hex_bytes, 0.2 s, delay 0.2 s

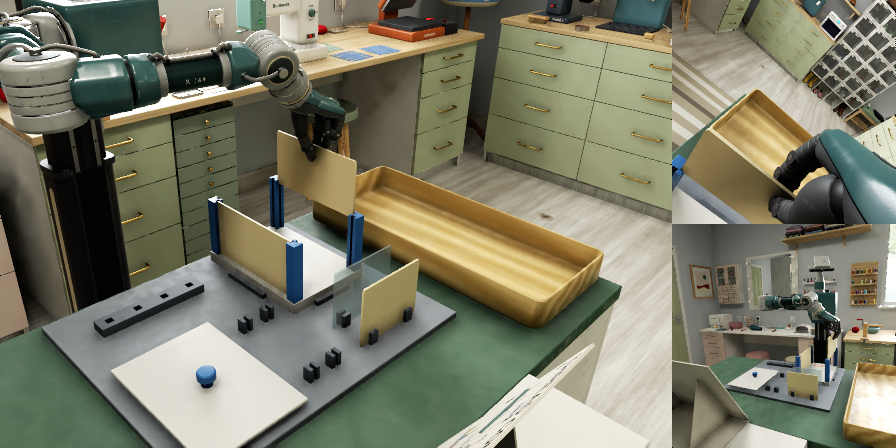R -26 423 1056, 6 100 4, 65 -7 75, 0, tips 15 38 124, 24 53 125, 8 51 126, -10 43 56, -22 42 51. Base. Camera 650, 1 47 88, 100 -3 0

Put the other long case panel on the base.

8027DF944800800800FF4800800800800800800800800800800800800800800800800800800
